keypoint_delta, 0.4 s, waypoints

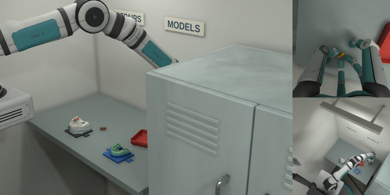R 112 680 1257, 0 100 0, -27 0 96, 24, tips 0 -19 146, 43 -14 146, 12 16 147, -12 16 146, -43 -14 146. Base. Camera 695, -1 37 93, 100 2 0

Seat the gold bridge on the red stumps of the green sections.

R500500500497500512503500488t500507500i500500501m497495500r503495500l500501501 B500500500
